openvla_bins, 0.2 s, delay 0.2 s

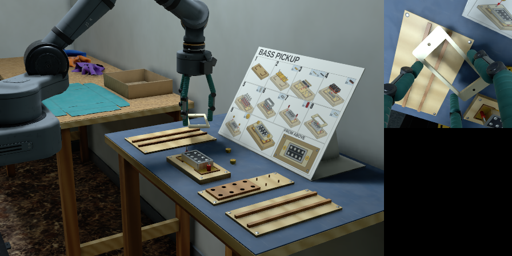R 3 -31 1458, -1 95 31, 100 -1 8, 87. Base. Camera 493, -1 -95 -31

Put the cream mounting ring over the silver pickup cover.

128 140 94 129 111 122 168 128 128 128
